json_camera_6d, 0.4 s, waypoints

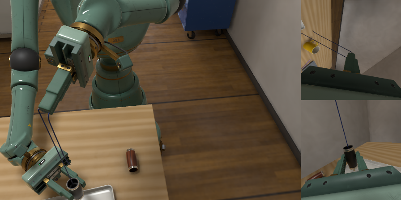R -183 216 632, 84 40 -37, -55 61 -58, 30. L -164 8 419, -30 84 -44, 11 -43 -89, 0. Camera 713, 1 -68 -73
{"right": {"position": [-0.183, 0.216, 0.632], "rotation": [0.004, -0.687, -0.726, -0.549, 0.606, -0.576], "gripper": 0.030}, "left": {"position": [-0.164, 0.008, 0.419], "rotation": [0.947, 0.318, -0.037, 0.110, -0.432, -0.895], "gripper": 0.000}}

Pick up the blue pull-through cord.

{"right": {"position": [-0.175, 0.213, 0.635], "rotation": [0.004, -0.688, -0.726, -0.548, 0.606, -0.577], "gripper": 0.026}, "left": {"position": [-0.154, 0.032, 0.452], "rotation": [0.949, 0.313, -0.043, 0.103, -0.435, -0.895], "gripper": 0.000}}
